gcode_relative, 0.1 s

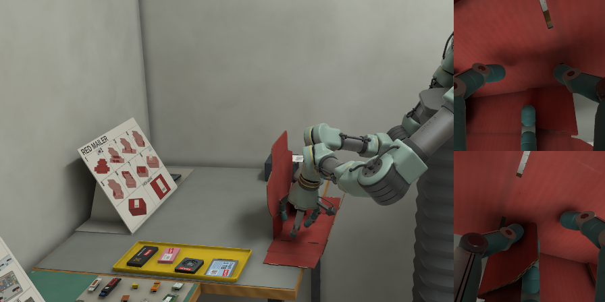R 531 -117 806, 23 8 -97, 20 97 13, 28, tips 0 -16 148, 41 23 147, 3 1 138. L 532 33 821, 29 -27 -92, 0 96 -28, 60, tips 0 38 147, 33 -19 146, -31 -20 147. Base. Camera 335 1650 1520, 22 -93 -28, -97 -22 -5

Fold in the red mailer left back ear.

T1 G91 G1 X0.0 Y0.0 Z0.0 A0.0 B0.0 C0.0 S37.8
T2 G91 G1 X0.0 Y0.0 Z0.0 A0.0 B0.0 C0.0 S62.1
T2 M100 (middle) -1.6 0.9 -0.3
